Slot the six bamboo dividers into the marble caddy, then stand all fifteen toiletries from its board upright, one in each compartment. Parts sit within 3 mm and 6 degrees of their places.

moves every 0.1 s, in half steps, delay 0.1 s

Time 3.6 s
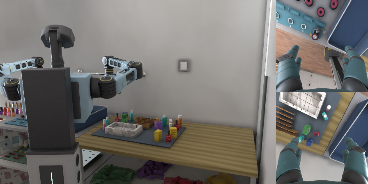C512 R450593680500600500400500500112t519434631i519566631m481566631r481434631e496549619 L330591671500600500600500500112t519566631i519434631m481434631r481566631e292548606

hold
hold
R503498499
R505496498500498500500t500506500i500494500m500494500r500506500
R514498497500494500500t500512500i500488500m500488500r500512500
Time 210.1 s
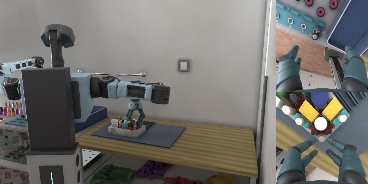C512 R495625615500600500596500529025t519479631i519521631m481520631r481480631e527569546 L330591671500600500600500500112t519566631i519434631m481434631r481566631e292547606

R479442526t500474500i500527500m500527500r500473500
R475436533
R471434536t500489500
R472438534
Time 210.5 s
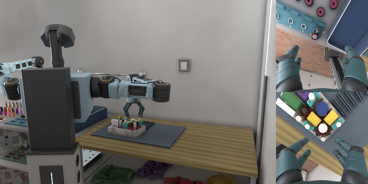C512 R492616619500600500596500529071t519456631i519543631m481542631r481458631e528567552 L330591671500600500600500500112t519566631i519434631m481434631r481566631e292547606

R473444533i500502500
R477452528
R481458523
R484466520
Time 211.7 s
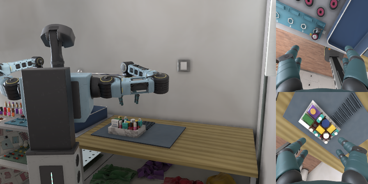C512 R484599629500600500596500529080t519452631i519548631m481547631r481452631e529560569 L330591671500600500600500500112t519566631i519434631m481434631r481566631e292547606

hold
hold
hold
hold
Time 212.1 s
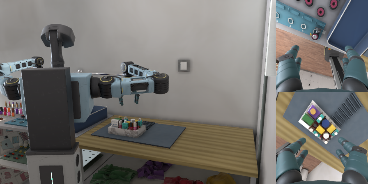C512 R485600629500600500596500529080t519452631i519548631m481547631r481452631e529560569 L330591671500600500600500500112t519566631i519434631m481434631r481566631e292547606

hold
hold
hold
hold
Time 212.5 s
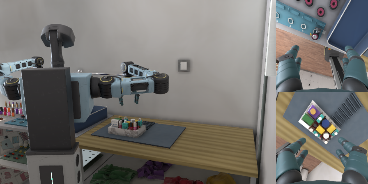C512 R485600629500600500596500529080t519452631i519548631m481547631r481452631e529560569 L330591671500600500600500500112t519566631i519434631m481434631r481566631e292547606

done
